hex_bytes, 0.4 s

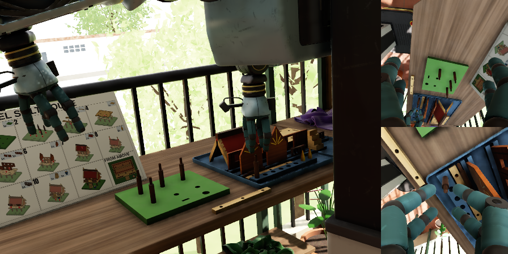R 147 288 941, -1 100 0, -4 0 100, 21, tips 19 -19 131, 19 19 131, -19 18 131, -19 -18 131. L -288 140 718, 14 98 16, -73 0 68, 112, tips 19 66 131, 19 -66 131, -19 -66 131, -19 66 131. Base. Camera 398, -2 23 97, 99 11 0

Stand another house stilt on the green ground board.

7DD808818800800800CE5800800800800800800800800800800800800800800800800800800015800800800800800800800800800800800800800800800
